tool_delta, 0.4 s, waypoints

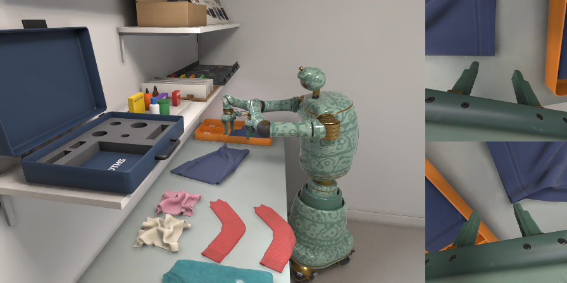R 112 689 1849, 7 100 -6, -58 0 -81, 59. L 242 691 1760, -5 100 5, 59 -1 81, 58. Base. Camera 1606, 0 38 92, 100 0 0

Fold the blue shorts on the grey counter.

R500500500 L500500500 B509434592
